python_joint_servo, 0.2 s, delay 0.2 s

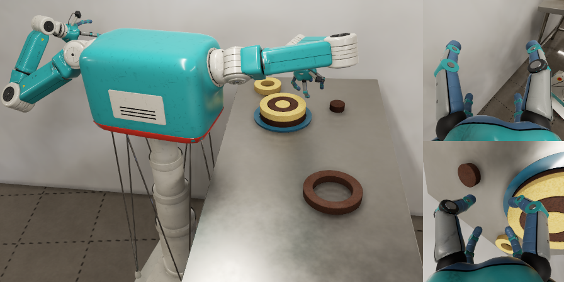R joints 49 97 -62 127 64 -65 -39, 401 -451 116, 35 -17 -92, 0 98 -18, 75, tips 0 -47 123, 41 0 123, 0 41 123, -41 0 123. L joints -25 52 63 140 -86 79 -73, 293 450 289, 79 -28 -55, -14 -95 29, 126, tips 0 73 123, 73 0 123, 0 -73 123, -73 0 123. Torso joints 497. Base. Camera -1159 -690 962, 75 33 -57, 35 -93 -7
right.servo_j([0.848, 1.686, -1.086, 2.218, 1.120, -1.133, -0.673])
right.gripper.move(0.075)
right.move_thumb(0.000, -0.047, 0.123)
right.move_index(0.041, 0.000, 0.123)
right.move_middle(0.000, 0.041, 0.123)
right.move_ring(-0.041, 0.000, 0.123)
left.servo_j([-0.434, 0.904, 1.097, 2.451, -1.494, 1.376, -1.269])
left.gripper.move(0.126)
left.move_thumb(0.000, 0.073, 0.123)
left.move_index(0.073, 0.000, 0.123)
left.move_middle(0.000, -0.073, 0.123)
left.move_ring(-0.073, 0.000, 0.123)
torso.move(0.497)
base.move(0.000, 0.000, 0.000)

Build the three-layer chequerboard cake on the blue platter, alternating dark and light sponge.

right.servo_j([0.894, 1.578, -1.094, 1.764, 1.364, -1.211, -1.003])
right.gripper.move(0.074)
right.move_thumb(0.000, -0.044, 0.123)
right.move_index(0.044, 0.000, 0.123)
right.move_middle(0.000, 0.044, 0.123)
right.move_ring(-0.044, 0.000, 0.123)
left.servo_j([-0.434, 0.904, 1.096, 2.451, -1.495, 1.375, -1.268])
